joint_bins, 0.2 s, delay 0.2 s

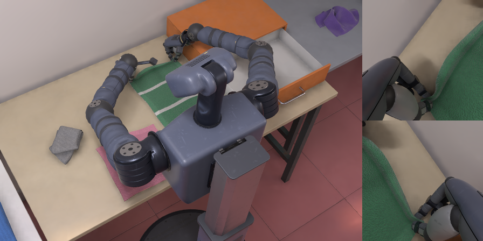R joints 63 42 -79 62 81 -39 -10, 670 -289 16, -1 -1 -100, 89 45 -1, 0, tips 15 29 124, 18 45 123, 6 43 69, -10 40 61, -21 40 55. L joints 66 -2 -84 47 46 -49 39, 665 -79 15, -2 1 -100, -93 37 2, 0, tips 14 -31 124, 18 -45 124, 6 -44 67, -10 -40 60, -21 -40 54. Torso joints 699. Base. Camera -590 557 1615, 48 -35 -80, -54 -84 4

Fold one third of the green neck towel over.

133 142 122 159 101 126 162 0 129 129 128 128 128 128 128 128 127 128 129 127 128 129 127 130 139 128 156 122 115 141 0 128 128 128 128 128 128 128 128 127 128 128 127 128 128 127 128 128 128 128
